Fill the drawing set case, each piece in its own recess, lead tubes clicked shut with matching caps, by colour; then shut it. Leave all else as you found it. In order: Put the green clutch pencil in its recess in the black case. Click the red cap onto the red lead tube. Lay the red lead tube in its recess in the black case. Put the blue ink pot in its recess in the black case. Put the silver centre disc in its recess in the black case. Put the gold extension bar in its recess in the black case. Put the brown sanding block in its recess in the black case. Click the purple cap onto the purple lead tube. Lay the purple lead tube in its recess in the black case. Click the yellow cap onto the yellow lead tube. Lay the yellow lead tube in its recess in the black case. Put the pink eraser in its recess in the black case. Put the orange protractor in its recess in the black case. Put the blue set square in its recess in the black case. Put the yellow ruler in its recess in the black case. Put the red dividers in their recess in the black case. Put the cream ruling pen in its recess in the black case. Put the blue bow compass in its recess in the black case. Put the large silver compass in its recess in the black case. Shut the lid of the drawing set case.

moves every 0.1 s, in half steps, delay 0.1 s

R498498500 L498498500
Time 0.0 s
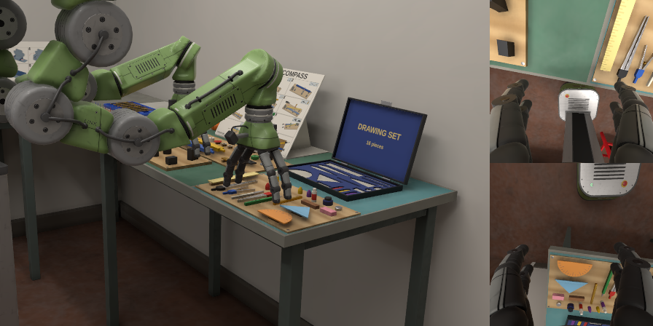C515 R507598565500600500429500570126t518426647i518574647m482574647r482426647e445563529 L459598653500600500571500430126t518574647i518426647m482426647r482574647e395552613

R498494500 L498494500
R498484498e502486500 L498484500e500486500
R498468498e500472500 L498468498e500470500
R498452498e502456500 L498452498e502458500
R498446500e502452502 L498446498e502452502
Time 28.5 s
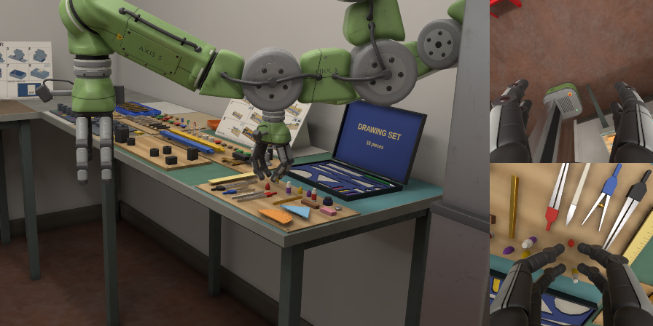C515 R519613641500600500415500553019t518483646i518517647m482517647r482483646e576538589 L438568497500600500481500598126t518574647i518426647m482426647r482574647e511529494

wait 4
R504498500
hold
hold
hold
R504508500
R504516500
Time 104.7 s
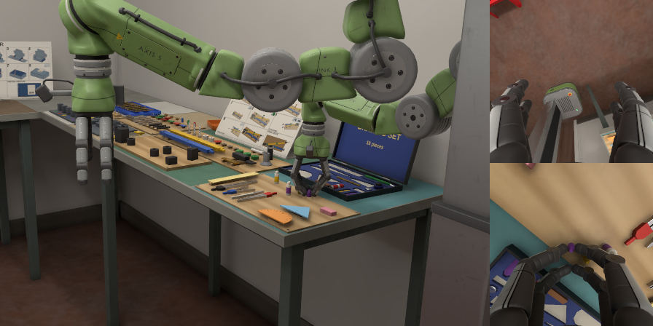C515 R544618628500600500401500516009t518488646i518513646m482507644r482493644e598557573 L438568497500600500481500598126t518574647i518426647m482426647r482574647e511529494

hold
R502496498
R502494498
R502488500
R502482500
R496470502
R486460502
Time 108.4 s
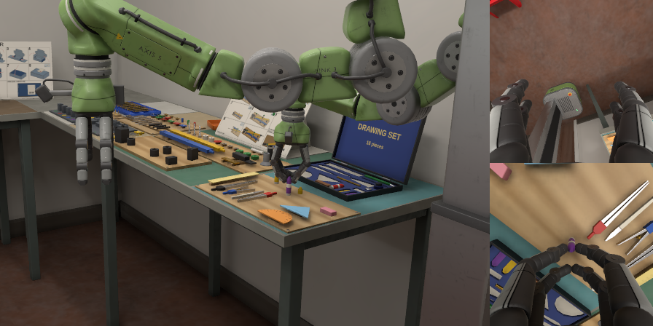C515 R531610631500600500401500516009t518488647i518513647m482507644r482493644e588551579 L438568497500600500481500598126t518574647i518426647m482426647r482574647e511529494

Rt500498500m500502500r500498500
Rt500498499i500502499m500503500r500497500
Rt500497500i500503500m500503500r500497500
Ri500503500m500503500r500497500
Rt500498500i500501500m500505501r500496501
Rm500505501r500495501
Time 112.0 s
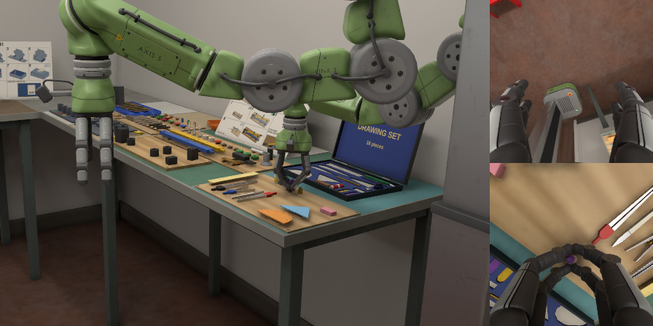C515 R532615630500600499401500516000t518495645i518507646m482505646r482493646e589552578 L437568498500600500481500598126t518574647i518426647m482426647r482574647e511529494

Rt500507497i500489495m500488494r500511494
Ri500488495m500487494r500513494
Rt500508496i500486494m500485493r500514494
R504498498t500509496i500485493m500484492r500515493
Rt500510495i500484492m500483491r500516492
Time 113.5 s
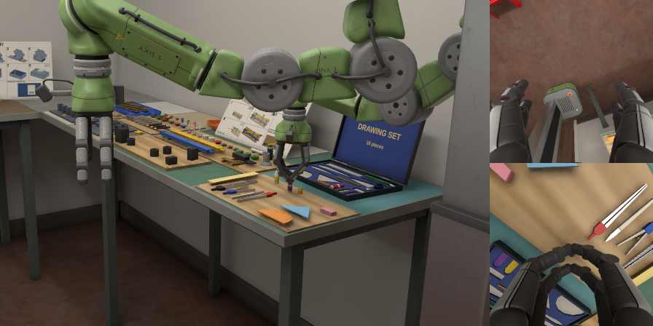C515 R531609630500600500401500516000t518496646i518506646m482504646r482494646e589551578 L438568497500600500481500598126t518574647i518426647m482426647r482574647e511529494

R502484502t500519488i500472482m500471481r500529482
R502490500t500520488i500471481m500470480r500530481
Rr500529481
Rt500513492i500480488m500479487r500520488
Rt500505496i500490495m500489494r500510494
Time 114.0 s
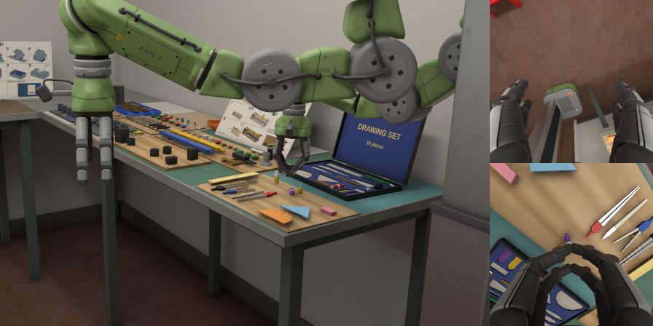C515 R531606630500600500401500516000t518496646i518506646m482504646r482494646e588550578 L438568497500600500481500598126t518574647i518426647m482426647r482574647e511529494

Rt500499499i500499499m500498498r500501499
Rt500499499i500500499
Rm500498498
R502500502
R500502502t500504498i500494497m500493496r500507496
Rt500495501i500505502m500505501r500496501
R502500500t500498501i500501502m500502501r500499501
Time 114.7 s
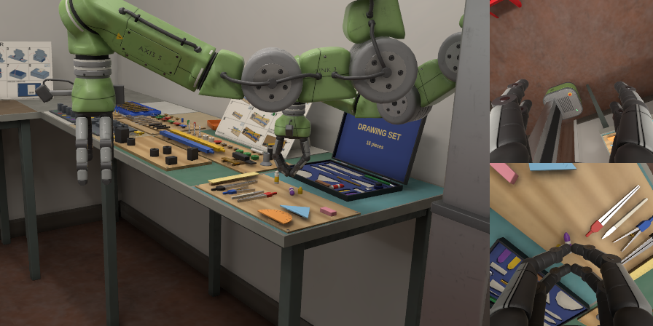C515 R531606631500600500401500516000t518493645i518507645m482505645r482493646e588550579 L438568497500600500481500598126t518574647i518426647m482426647r482574647e511529494

hold
Ri500498501
Rt500501501i500497500m500498501r500502500
Rt500502501r500503500
Rt500503500m500498500
Rt500504498i500493497m500493497r500506497
Rt500518489i500471482m500472482r500527483
Rt500527482i500460470m500461470r500538471
Rt500520488i500470480m500470480r500529481
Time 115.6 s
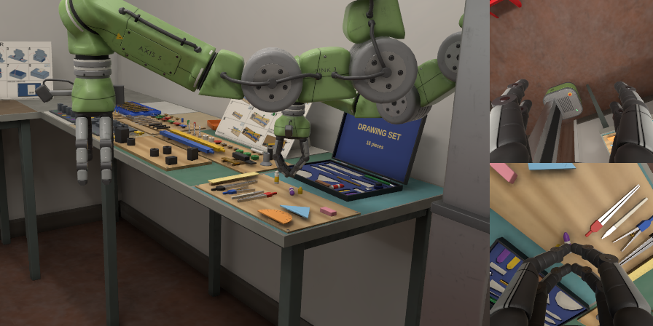C515 R531606631500600500401500516000t518494645i518504646m482505646r482495645e588550579 L438568497500600500481500598126t518574647i518426647m482426647r482574647e511529494

R502494498t500512493i500479488m500480488r500519489
R502480498t500504497i500489494m500490495r500509495
R504468496500492500500t500502498i500493496m500494496r500505497
R504470494500474500500t500497499i500501498m500501498r500499498
R504480490500454500500t500490501i500512501m500511501r500490501
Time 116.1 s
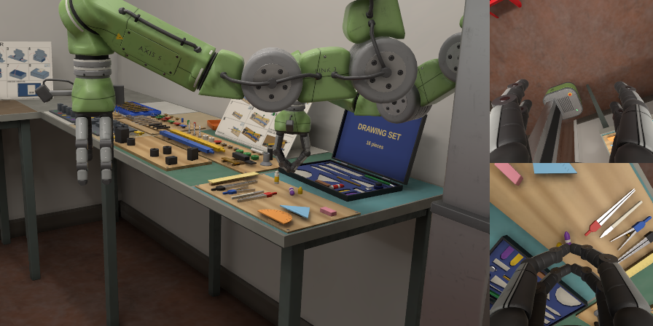C515 R531602630500600500401500512000t518492645i518504645m482505645r482493645e588549579 L438568497500600500481500598126t518574647i518426647m482426647r482574647e511529494

R504490490500438500500t500488501i500516502m500515502r500486502
R504496492500428500500i500514502m500513502r500488502
R504498492500424500500t500496501i500507501m500507501r500494501
R504500492500424500500m500502500
R504500492500424500500t500501500
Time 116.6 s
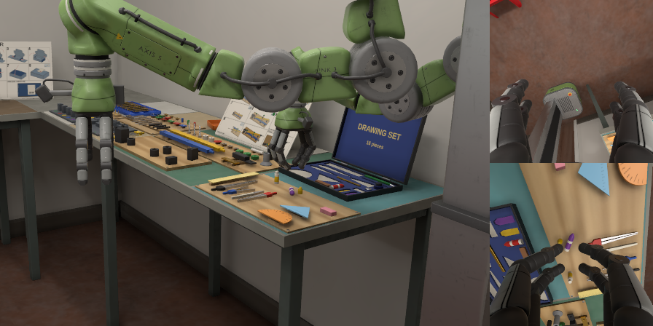C515 R531601628500600500410500456023t518480646i518519647m482519647r482481646e589549577 L438568497500600500481500598126t518574647i518426647m482426647r482574647e511529494

R504502492500424500500i500499500m500499500r500501500
R504500492500424500500t500501500
R504500494500424500500t500501500m500499500
R504502494500424500500i500499500m500499500r500501500
R504504494500424500500t500501500
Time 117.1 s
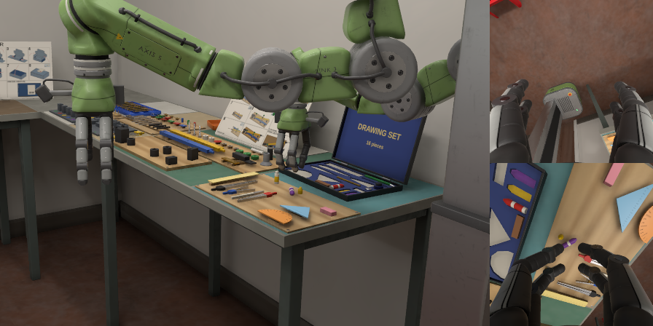C515 R532601626500600500457500409021t518482646i518518647m482518647r482482646e589548576 L438568497500600500481500598126t518574647i518426647m482426647r482574647e511529494

R502502492500424500500t500501500i500499500m500499500r500501500
R502502492500424500500m500499500r500501500
R504502494500424500500
R504504494500424500500
R504502494500426502500
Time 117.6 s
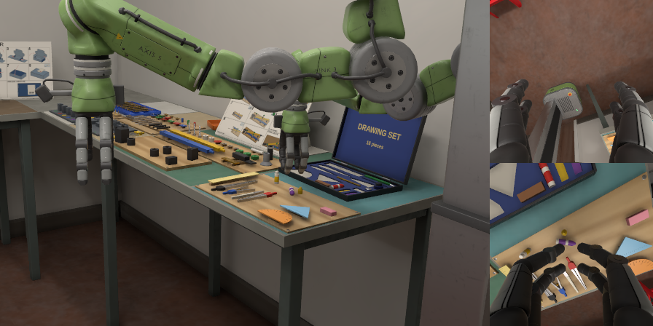C515 R532602625500600500523500403019t518483646i518517647m482517647r482483646e590547575 L438568497500600500481500598126t518574647i518426647m482426647r482574647e511529494

R504504494500424500500
R504504494500424500500
R502504494500424500500
R504504494500424502500
R504506496500426502500
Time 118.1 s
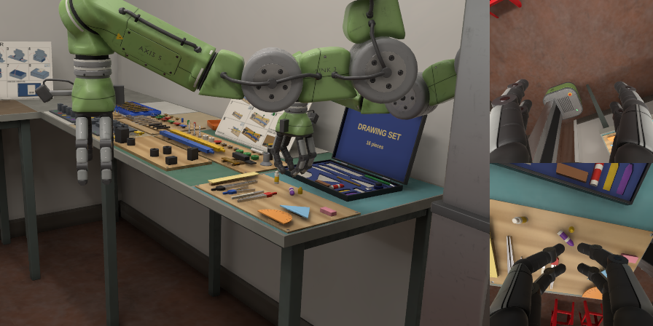C515 R532603623501600500579499438019t518483646i518517647m482517647r482483646e591546574 L438568497500600500481500598126t518574647i518426647m482426647r482574647e511529494

R504504496500428500500
R504506496500432500500
R502506496500440500500
R504514496500456500500
R504530492500476500500
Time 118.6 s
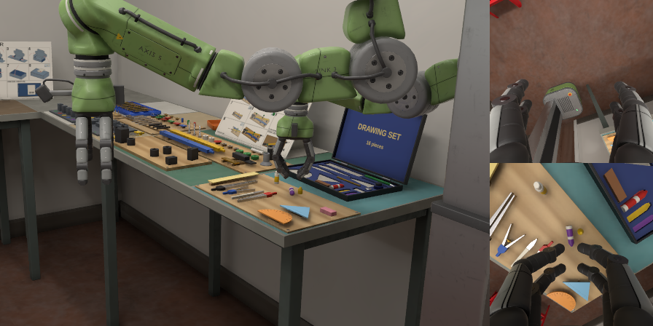C515 R532605623501600500600499492019t518483646i518517647m482517647r482483646e591546573 L438568497500600500481500598126t518574647i518426647m482426647r482574647e511529494

R504540492
R502532496
R502518500
R502508500
hold
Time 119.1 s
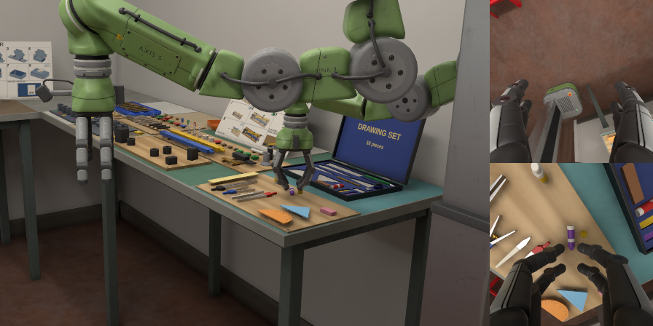C515 R532613622501600500600499499019t518483646i518517647m482517647r482483646e591548573 L438568497500600500481500598126t518574647i518426647m482426647r482574647e511529494

hold
hold
R502508500
R502518500500500502500
R502522500
R502520500
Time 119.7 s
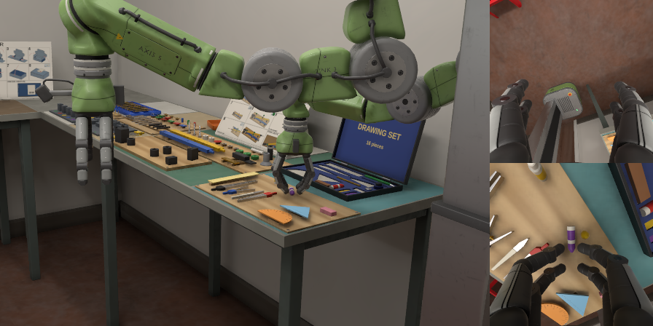C515 R532615622500600500600500499019t518483646i518517647m482517647r482483646e591548573 L438568497500600500481500598126t518574647i518426647m482426647r482574647e511529494

R502514500
R504508500
R504504498
R504502498
hold
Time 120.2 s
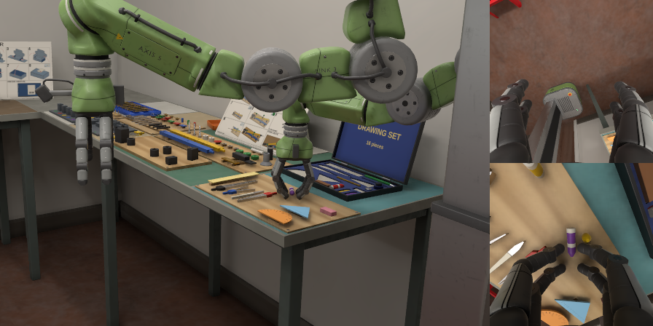C515 R532618622500600500600500499019t518483646i518517647m482517647r482483646e592549573 L438568497500600500481500598126t518574647i518426647m482426647r482574647e511529494

Rt500502500i500497500m500497500r500502500
Rt500504500i500494500m500495500r500504500
Rt500504500r500504500
Rt500504500m500496500r500504500
Rt500502500i500496499m500496499r500503499
Rt500504498i500492496m500493497r500507497
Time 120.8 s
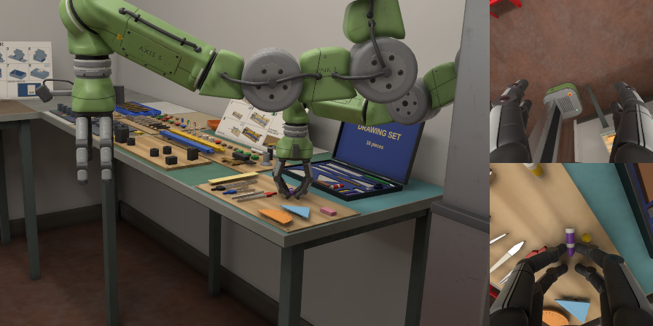C515 R532618622500600500600500499010t518487647i518513647m482512647r482487646e592549573 L438568497500600500481500598126t518574647i518426647m482426647r482574647e511529494

Rt500504498
Rt500506498i500492497m500494498r500506498
hold
Rr500502500
hold
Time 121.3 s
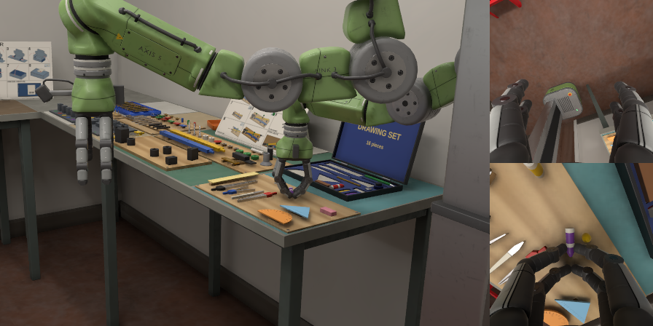C515 R532618622500600500600500499008t518487646i518511646m482506644r482493644e592549573 L438568497500600500481500598126t518574647i518426647m482426647r482574647e511529494

hold
R502498500
R502494500
R502488500
R504482500
R510474500500506500500
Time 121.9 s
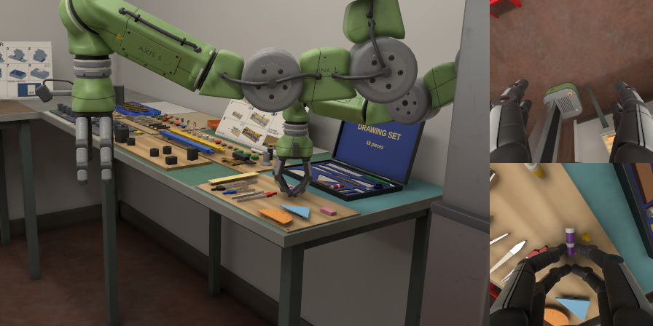C515 R532617622500600500600500499007t518488646i518511646m482506645r482492645e592549573 L438568497500600500481500598126t518574647i518426647m482426647r482574647e511529494

R516468502500514500500
R520474504500534500500
R522486504500552500500
R524492504500564500500
R526496506500570500500
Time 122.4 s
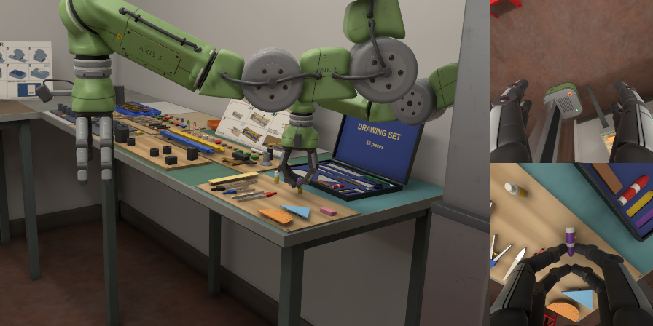C515 R536611622500600500596500471007t518488646i518511646m482506645r482492645e594549572 L438568497500600500481500598126t518574647i518426647m482426647r482574647e511529494

R524496506500572500500
R524498506500572500500
R526498504500572498500
R526498504500572498500
R526498506500572500500
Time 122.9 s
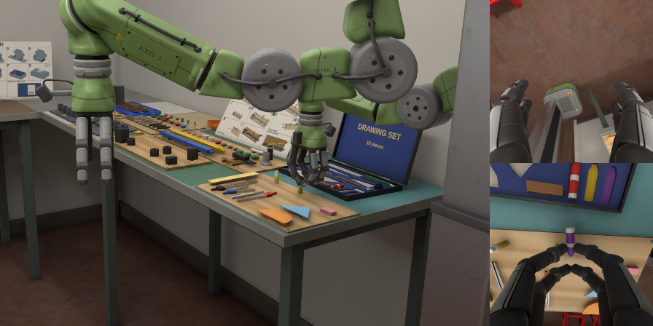C515 R542611624500600500560500420007t518488646i518511646m482506645r482492645e598551571 L438568497500600500481500598126t518574647i518426647m482426647r482574647e511529494

R526500506500574500500
R526500504500574500500
R526500506500572500500
R526500506500572500500
R526500504500572500500
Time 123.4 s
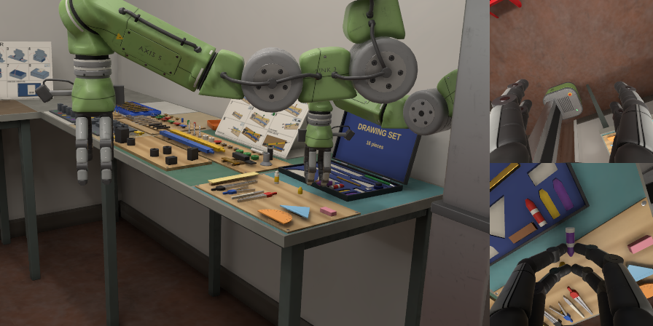C515 R548611625500600500500500400007t518488646i518511646m482506645r482492645e601554570 L438568497500600500481500598126t518574647i518426647m482426647r482574647e511529494

R524498504500574500500
R526498506500574500500
R526500506500572500500
R526500506500572500500i500494498
R526500506500572500500
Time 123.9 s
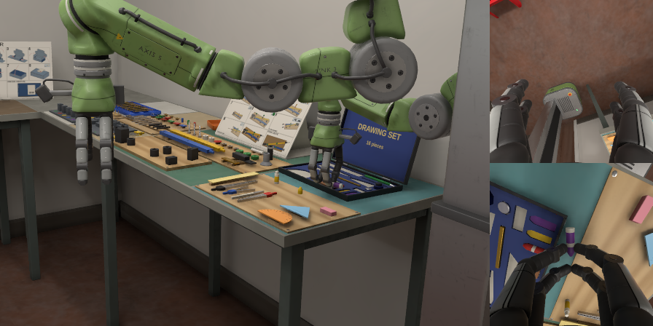C515 R554611627500600500440500420007t518488646i518511646m482506645r482492645e604556569 L438568497500600500481500598126t518574647i518426647m482426647r482574647e511529494

R526500504500574500500
R526500504500572500500
R526500504500572500500
R524500504500572500500
R524500506500574500500
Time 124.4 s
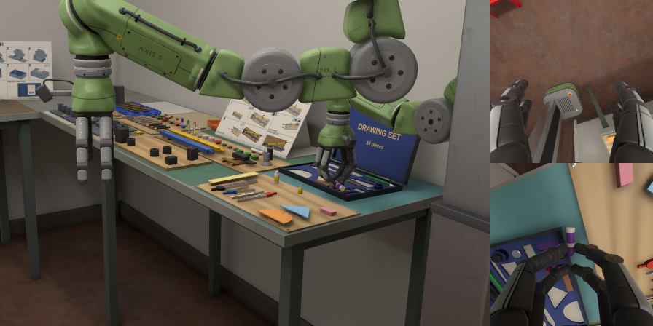C515 R560611628500600500404500473007t518488646i518511646m482506645r482492645e607558568 L438568497500600500481500598126t518574647i518426647m482426647r482574647e511529494

R526498506500574500500
R526500506500572500500
R526500504500572500500
R526500504500572500500
R524500504500570500500
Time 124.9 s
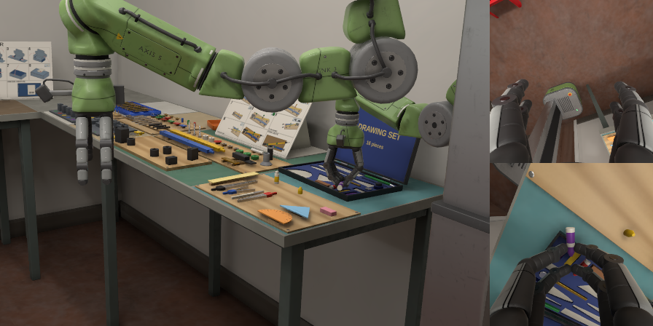C515 R566611629500600500407500537007t518488646i518511646m482506645r482492645e609560567 L438568497500600500481500598126t518574647i518426647m482426647r482574647e511529494

R522502506500566500500
R520502506500556500500
R518500504500548500500
R518502502500540500500
R518502502502532500500
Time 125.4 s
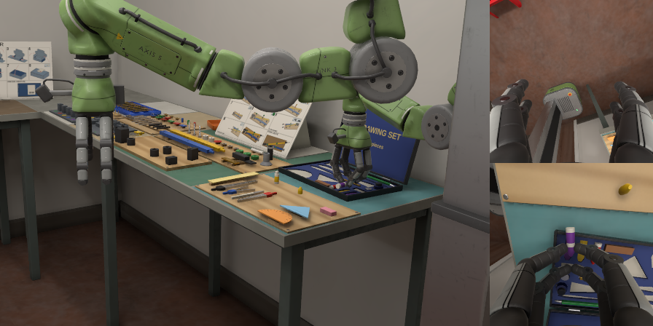C515 R571612631500600500437500578007t518488646i518511646m482506645r482492645e611561566 L438568497500600500481500598126t518574647i518426647m482426647r482574647e511529494

R516506502502518500500
R512508502500508500500
R508506500
R504502500
hold
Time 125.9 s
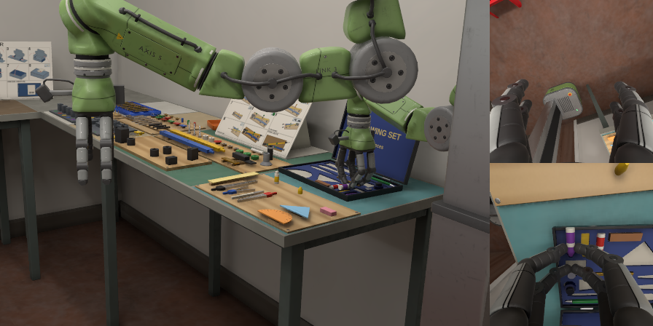C515 R574613631500600500447500585007t518488646i518511646m482506645r482492645e612562565 L438568497500600500481500598126t518574647i518426647m482426647r482574647e511529494

hold
R510502502
R516504506
R518508508
R514510506
R510512504
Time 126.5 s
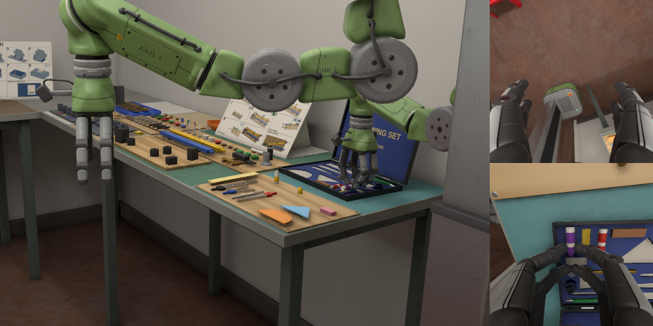C515 R576614632500600500447500585007t518488646i518511646m482506645r482492645e613562566 L438568497500600500481500598126t518574647i518426647m482426647r482574647e511529494

R506510500
R502508500
Rt500504498i500495498m500499499
Rt500501500i500498500m500499500r500501500
Rt500499500i500501500m500501500r500499500
